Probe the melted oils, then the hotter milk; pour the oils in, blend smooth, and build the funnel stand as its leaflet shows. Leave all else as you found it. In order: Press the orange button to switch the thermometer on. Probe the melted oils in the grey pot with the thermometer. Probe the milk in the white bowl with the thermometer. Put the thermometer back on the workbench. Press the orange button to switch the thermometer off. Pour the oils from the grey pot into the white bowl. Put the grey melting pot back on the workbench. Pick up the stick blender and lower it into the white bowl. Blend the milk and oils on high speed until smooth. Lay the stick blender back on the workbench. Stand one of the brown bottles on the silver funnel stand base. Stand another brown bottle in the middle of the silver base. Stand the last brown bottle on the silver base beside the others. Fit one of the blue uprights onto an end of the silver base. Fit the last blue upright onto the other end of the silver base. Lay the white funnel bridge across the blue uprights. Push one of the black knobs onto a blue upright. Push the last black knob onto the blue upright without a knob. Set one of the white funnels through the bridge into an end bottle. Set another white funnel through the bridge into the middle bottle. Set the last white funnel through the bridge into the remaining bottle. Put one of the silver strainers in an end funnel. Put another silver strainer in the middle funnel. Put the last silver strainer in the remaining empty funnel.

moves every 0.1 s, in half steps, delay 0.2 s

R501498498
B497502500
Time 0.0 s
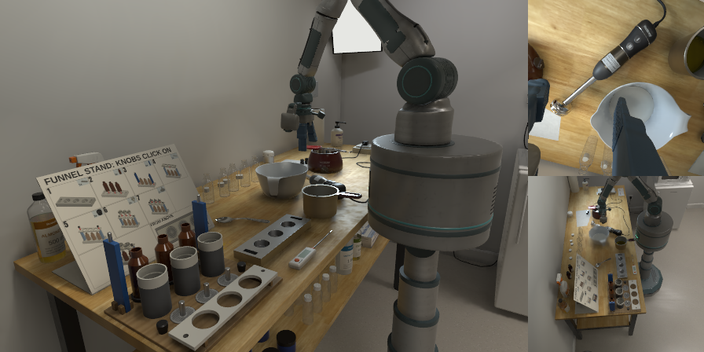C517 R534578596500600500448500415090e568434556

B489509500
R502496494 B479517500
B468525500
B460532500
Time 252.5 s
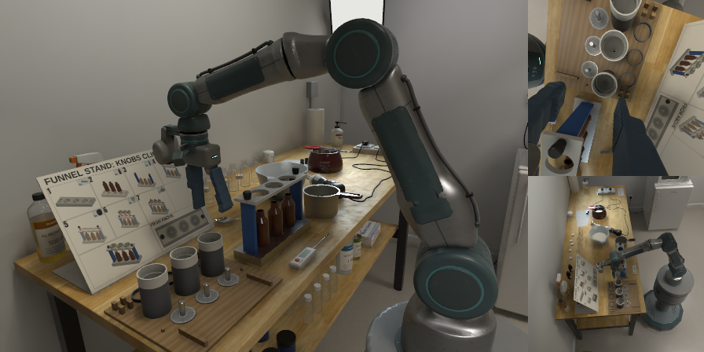C517 R455579451500600502419499558074e539495408

R503526500
R503510500
hold
hold
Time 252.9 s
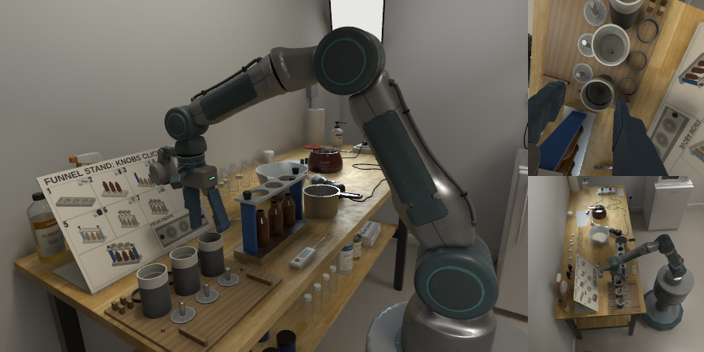C517 R454590450500600501418500557074e535497410

hold
R503520500
R504540501500500500495
R507544498
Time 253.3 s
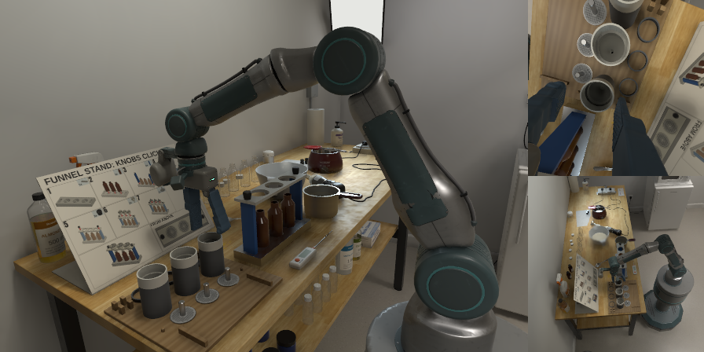C517 R454591450500600501418499557074e535497410

R508530496
R508514496
hold
hold
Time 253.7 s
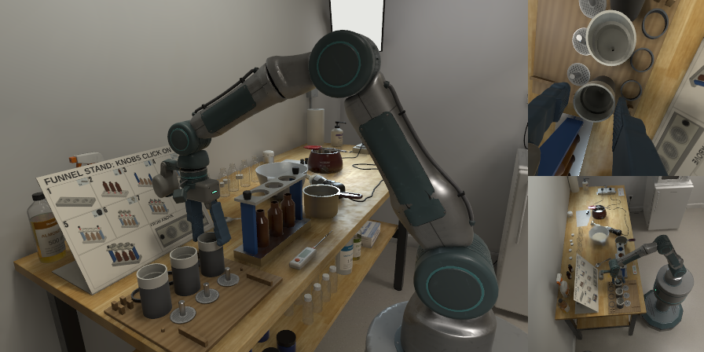C517 R455599450500600501418500557069e534498411

R501498498500500500460
R501498498500500500460
R501498498500500500460
R503498500500500500490
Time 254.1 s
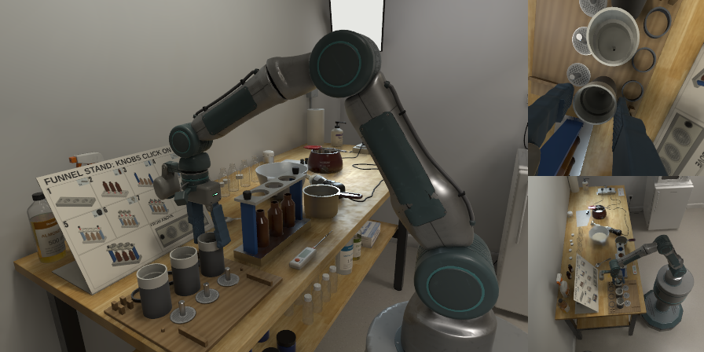C517 R455600450500600501418499557059e534498411

R503498500500500500490
R503498500500500500490
hold
hold
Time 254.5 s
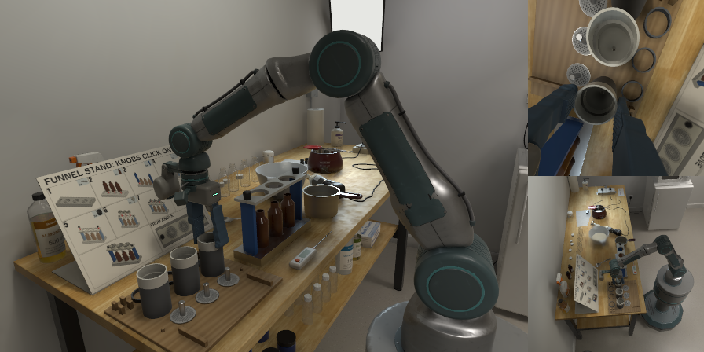C517 R455600450500600501418500557059e534498411

hold
hold
R500466500
R500432500
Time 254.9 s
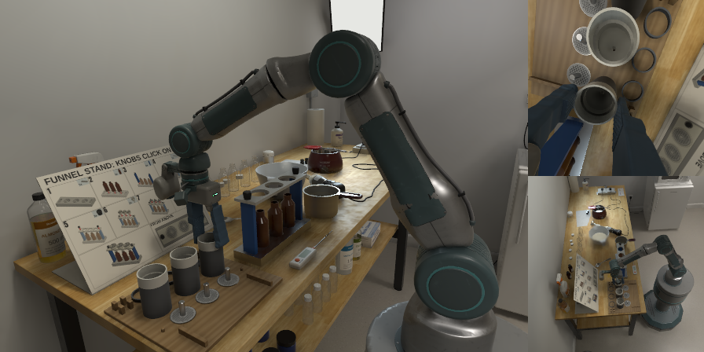C517 R455600450500600501418500557059e534498411

R503406500
R503400500
R505392504
R510394513
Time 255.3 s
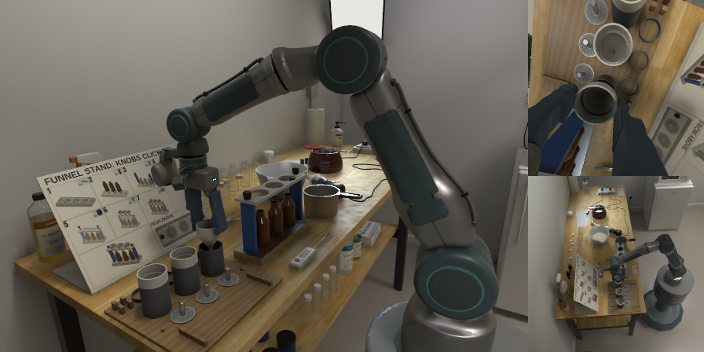C517 R455588450500600501418499557059e537496409

R528416542
R548444572
R560468589500500500500
R564478594
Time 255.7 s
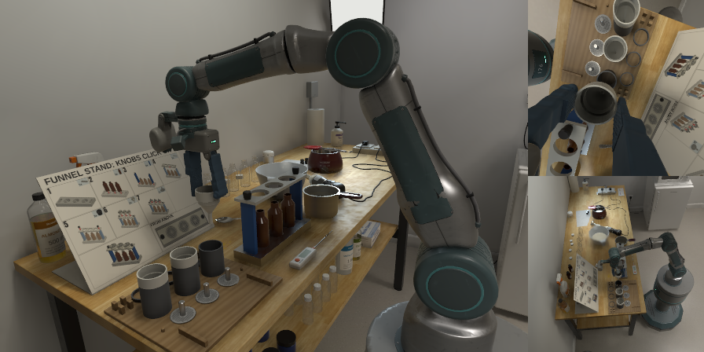C517 R457568453500600501417499556059e541495408

R564480594
R564480594
R565482593
R565482593
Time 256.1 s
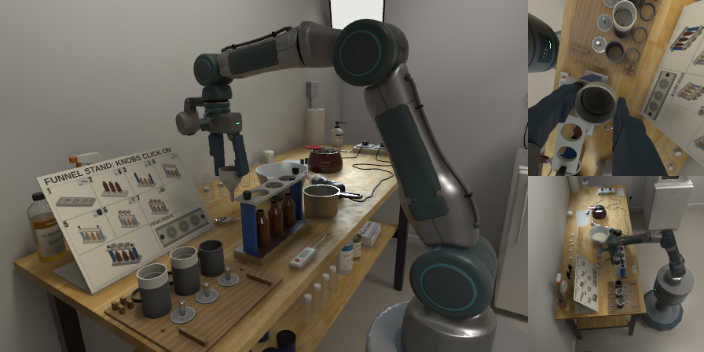C517 R470562473499600500417499556059e545494414

R569480591
R575480583
R589480565
R596486546
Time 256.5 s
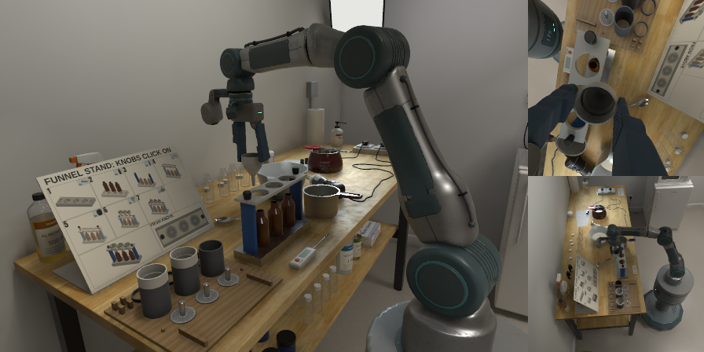C517 R484558493499600500417499556059e548496422

R586518526
R563552513
R534564505
R510554500
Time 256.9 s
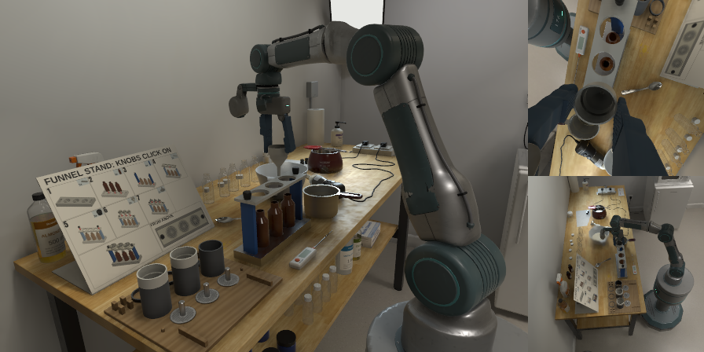C517 R502558504499600500417499556059e555495424

R501532496
R501512496
hold
hold
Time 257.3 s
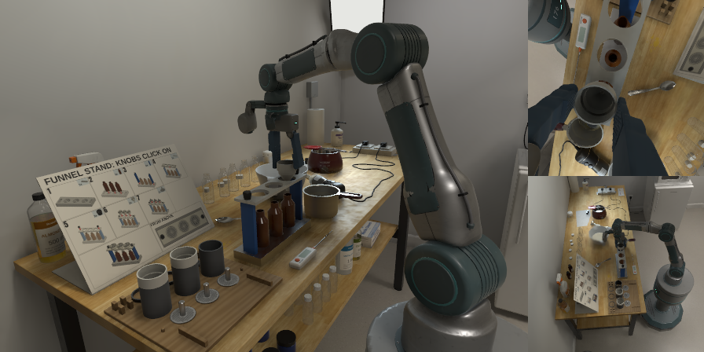C517 R506569505500600501417500556059e556494424

hold
hold
hold
hold
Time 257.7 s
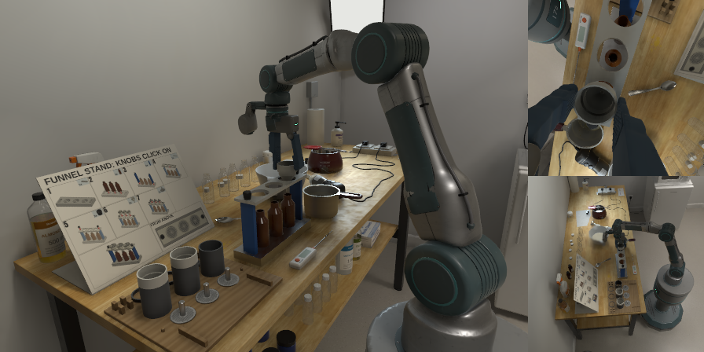C517 R506570505500600501417499556059e556494424

R499496494
hold
hold
hold
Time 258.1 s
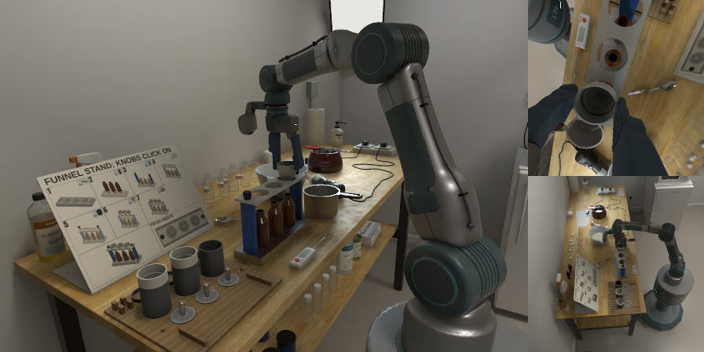C517 R506570505500600501417499556059e556494424

R500504497
R500510497
R500516497
R500516497
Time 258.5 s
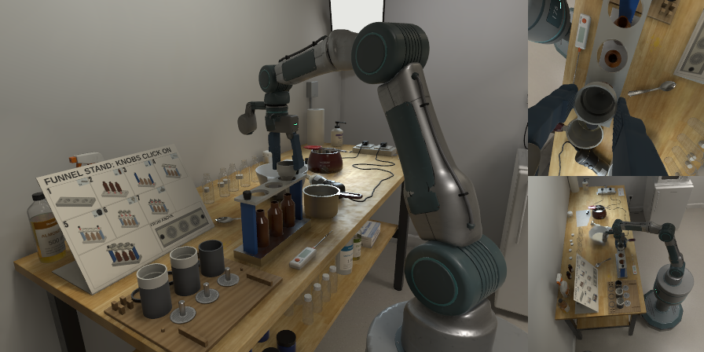C517 R506570504500600501417499556059e556494424

R500518497
R501518496
R502512497
R501504498
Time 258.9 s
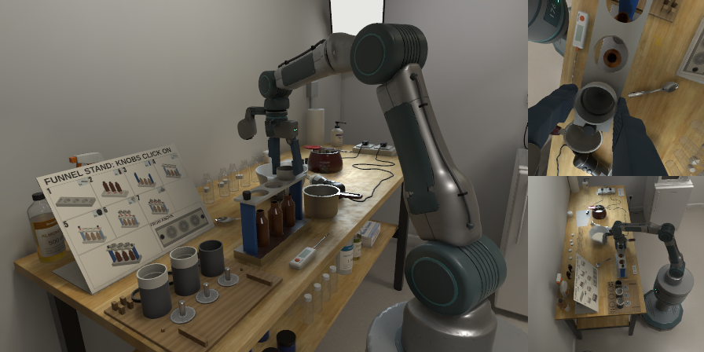C517 R506574504500600501417500556059e556495424

R501502498
hold
hold
R500500497502500501512
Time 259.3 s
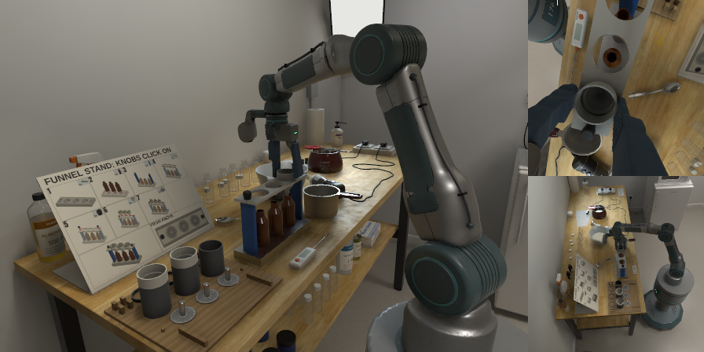C517 R506576505500600501417500556059e556495425

R497500498
hold
hold
hold
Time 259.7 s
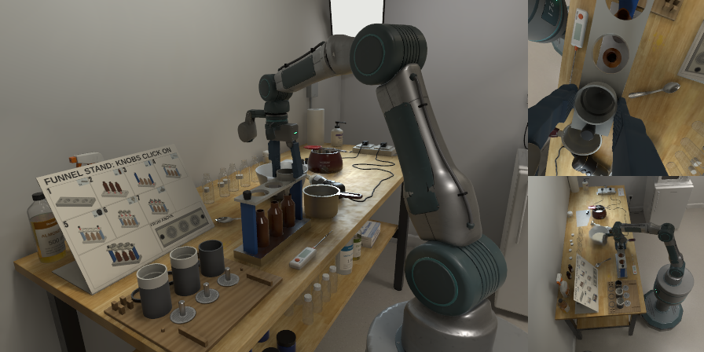C517 R506576505500600501417499556060e556495425

hold
hold
hold
R498474499
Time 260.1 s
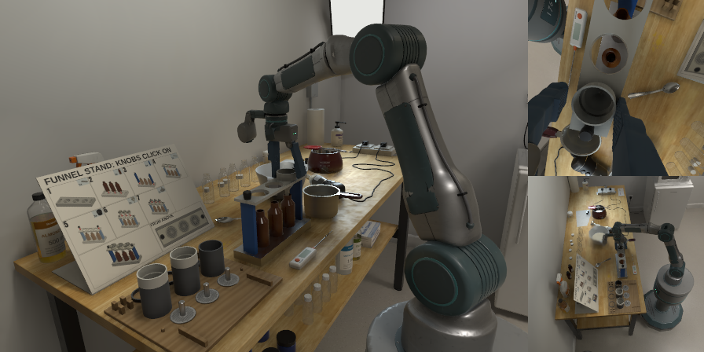C517 R506576505499600501417499556071e556495425

R490454493
R470460464
R445482433
R430494417
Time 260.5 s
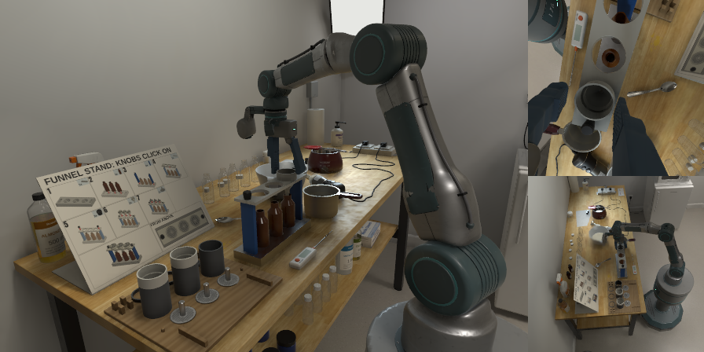C517 R505572505499600501418499557071e556494424

R428496413
R428498413
R427500411
R427500411
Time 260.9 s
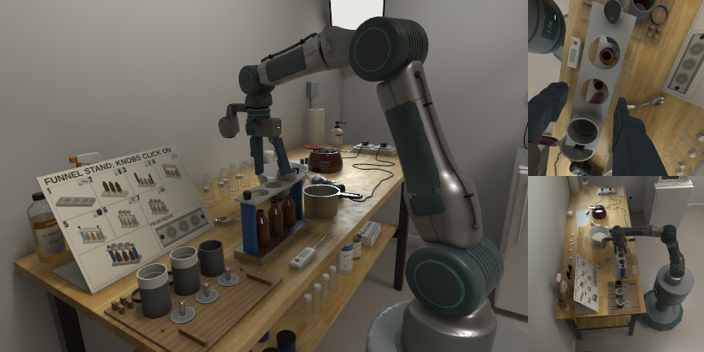C517 R492569490500600502417499556071e554493417

R427498411
R427498411
R427500411497500500503
R427500411
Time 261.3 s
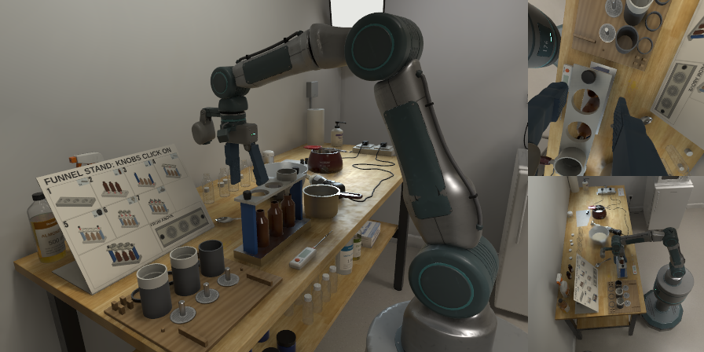C517 R476570471500600502418499557071e550492412

R428500413
R428500413
R427500414
R429510415
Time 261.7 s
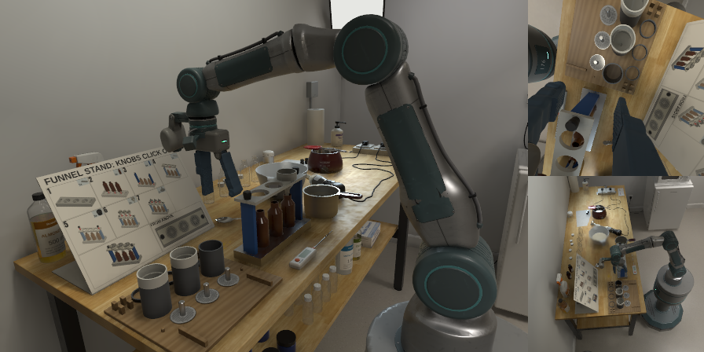C517 R460570453500600501418500557074e543494408

R435526423499498502500
R456556446
R479582471
R496582492
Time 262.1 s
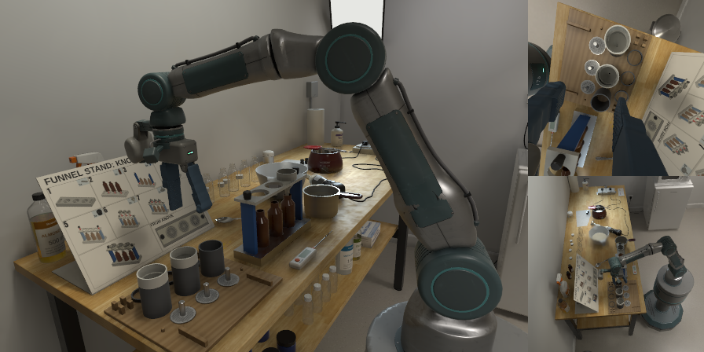C517 R445573436500600501417500556074e534497404

R501560498
R503532500
R503512500
R504500501
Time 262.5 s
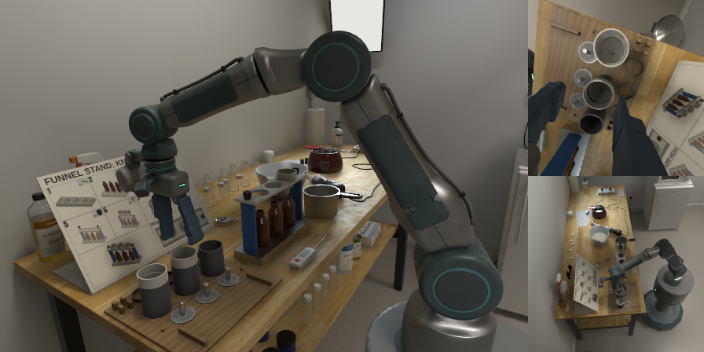C517 R441589432500600501417500556074e529499404

hold
hold
hold
hold
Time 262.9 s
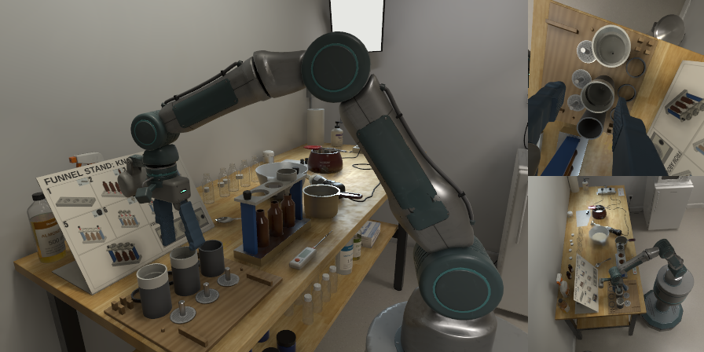C517 R442591432500600501417499556074e529500404

hold
R503498502
R505498504
hold
